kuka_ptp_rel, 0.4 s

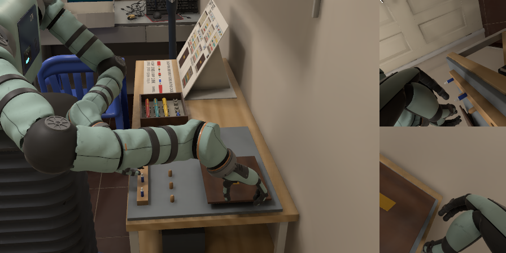R joints 51 65 -58 86 69 -52 67, 579 -331 54, 0 17 -99, 99 -14 -2, 49, tips 13 8 105, 20 70 105, 5 71 106. L joints 52 6 -87 101 -2 -68 21, 344 -200 60, 89 -16 -43, 18 98 0, 5, tips 13 -27 105, 13 -51 106, 5 -37 62. Torso joints 284. Base. Camera 392 -1082 661, 8 87 -48, 100 -9 0

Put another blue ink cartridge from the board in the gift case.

R: PTP_REL {A1 0.05, A2 0.05, A3 0.02, A4 0.07, A5 0.05, A6 -0.07, A7 0.04}
R: GRIP(49.5)
L: PTP_REL {A1 0.84, A2 -0.25, A3 -1.42, A4 -2.54, A5 -1.84, A6 2.12, A7 1.61}
L: GRIP(4.6)
